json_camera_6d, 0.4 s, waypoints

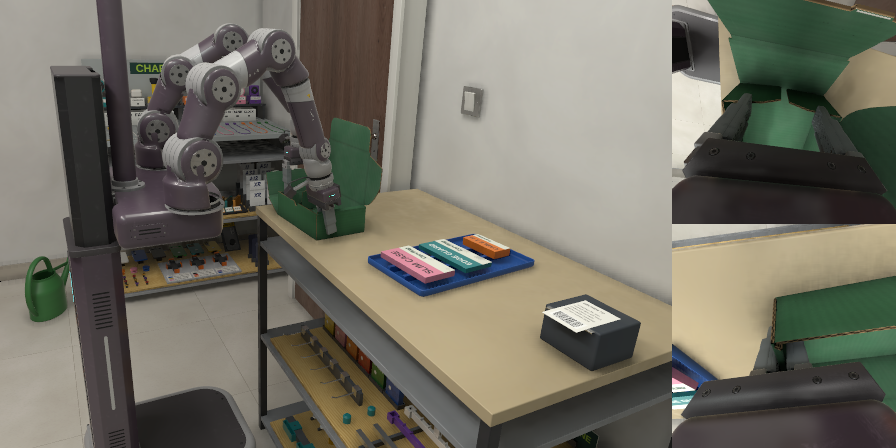R -19 10 1487, 15 89 43, -53 -29 80, 13. L -105 -116 1670, -3 94 35, 86 -15 49, 83. Base. Camera 544, 4 -94 -34
{"right": {"position": [-0.019, 0.010, 1.487], "rotation": [-0.835, 0.347, -0.427, -0.529, -0.291, 0.798], "gripper": 0.013}, "left": {"position": [-0.105, -0.116, 1.670], "rotation": [-0.512, -0.312, 0.800, 0.859, -0.154, 0.489], "gripper": 0.083}, "base": [0.000, 0.000, 0.000]}

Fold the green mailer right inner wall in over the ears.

{"right": {"position": [-0.018, 0.013, 1.487], "rotation": [-0.833, 0.345, -0.433, -0.531, -0.276, 0.801], "gripper": 0.000}, "left": {"position": [-0.096, -0.146, 1.650], "rotation": [-0.594, -0.291, 0.750, 0.804, -0.199, 0.560], "gripper": 0.040}, "base": [0.000, 0.000, 0.000]}
